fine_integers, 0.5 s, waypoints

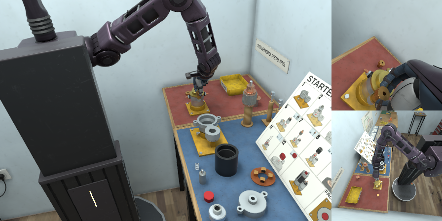R 73 -503 113, 0 0 -100, 100 -9 0, 18, tips 12 25 104, 20 56 105, 5 55 105, -8 34 53, -17 33 48. Base. Camera -776 -179 645, 81 -16 -56, -27 -96 -11
7330,-50289,11301,23156,21197,6,1804,1248,2509,10403,2024,5624,10516,523,5522,10537,-813,3388,5311,-1728,3261,4810,0,0,0

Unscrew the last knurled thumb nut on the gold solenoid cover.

7515,-50139,11309,9446,29937,-81,211,1422,4581,9621,1812,4463,10173,481,4441,10080,-808,3383,5007,-1751,3273,4455,-2,1,1
